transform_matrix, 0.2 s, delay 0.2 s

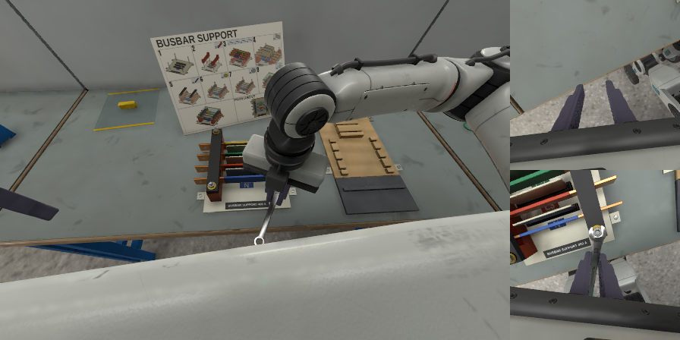R 294 -79 84, -1 0 -100, -50 -86 0, 14. L 310 390 141, 0 0 -100, -39 -92 0, 41. Base. Camera 138 -10 468, 52 -7 -85, -14 -99 0
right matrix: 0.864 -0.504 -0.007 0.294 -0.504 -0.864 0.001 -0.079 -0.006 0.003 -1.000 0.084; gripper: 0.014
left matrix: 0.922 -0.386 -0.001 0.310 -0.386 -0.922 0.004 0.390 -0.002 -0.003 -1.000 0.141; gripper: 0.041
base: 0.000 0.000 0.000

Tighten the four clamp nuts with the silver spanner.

right matrix: 0.801 -0.599 0.002 0.298 -0.599 -0.801 0.008 -0.074 -0.003 -0.007 -1.000 0.084; gripper: 0.000
left matrix: 0.922 -0.386 -0.002 0.310 -0.386 -0.922 0.005 0.390 -0.004 -0.003 -1.000 0.141
